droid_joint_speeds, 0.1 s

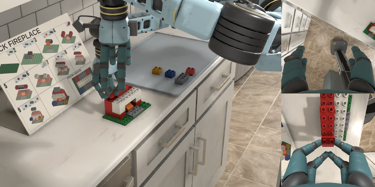R joints 57 14 -61 68 -127 95 73, 543 -85 1012, -1 -1 -100, -88 48 1, 25, tips 19 -20 130, 19 20 131, -19 5 131, -19 -5 131. L joints 124 61 -108 103 108 -99 130, 452 291 1274, 0 0 -100, 0 -100 0, 112, tips 19 66 131, 19 -66 131, -19 -66 131, -19 66 131. Torso joints 873. Base. Camera 315 1206 1726, 8 -87 -48, -100 -8 -1

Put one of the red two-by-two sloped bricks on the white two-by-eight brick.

[0.00, 0.00, 0.00, 0.00, 0.00, 0.00, 0.00, 0.91, 0.000, 0.000, 0.000, 0.000, 0.000, 0.000, 0.000, 0.000, 0.000, 0.000, 0.000, 0.000, 0.00, 0.00, 0.00, 0.00, 0.00, 0.00, 0.00, 0.00, 0.000, 0.000, 0.000, 0.000, 0.000, 0.000, 0.000, 0.000, 0.000, 0.000, 0.000, 0.000, 0.000, 0.000, 0.000, 0.00]
